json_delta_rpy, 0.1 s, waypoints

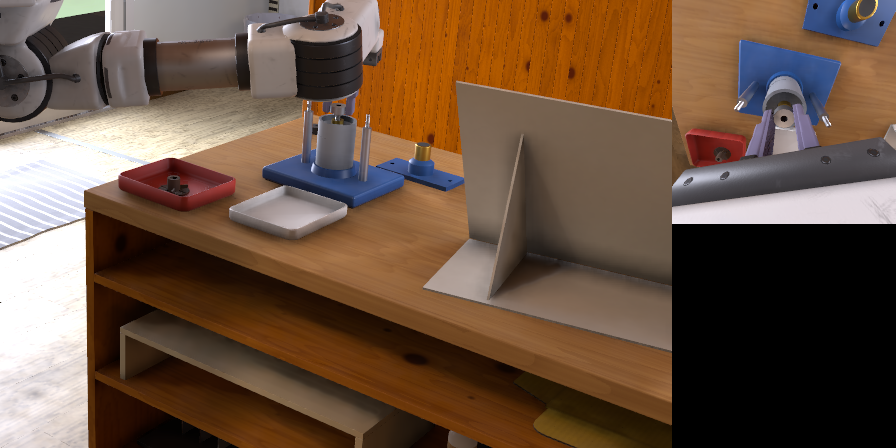R 751 144 129, -1 1 -100, 77 -63 -1, 24. Base. Camera -37 -1320 608, 44 81 -38, 89 -45 7

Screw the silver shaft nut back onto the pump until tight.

{"arm": {"position": {"x": 0.0, "y": 0.0, "z": -1.6}, "rotation": {"roll": -0.2, "pitch": 0.1, "yaw": -0.7}, "grip": 0.11}, "base": {"forward": -0.1, "left": -0.4, "turn_left": 0.0}}
